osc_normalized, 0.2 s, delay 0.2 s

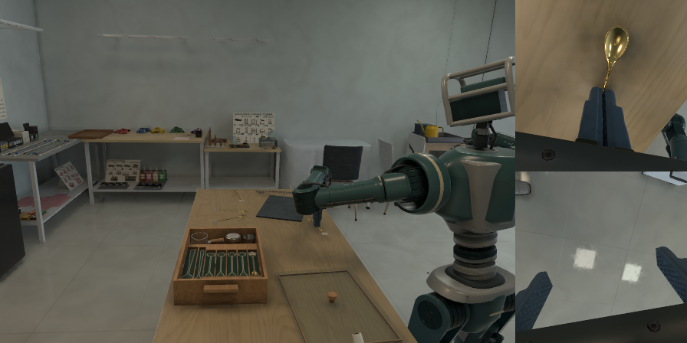R 373 -375 1156, 21 11 -97, 97 13 22, 110. L 455 289 1000, 1 0 -100, -11 -99 0, 1. Base. Camera -738 1048 1577, 89 -37 -25, -38 -93 2

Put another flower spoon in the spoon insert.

[0.000, 0.000, 0.000, 0.000, 0.000, 0.000, -1.00, -0.127, 0.196, 0.175, 0.001, -0.004, 0.359, 1.00, 0.000, 0.000, 0.000]
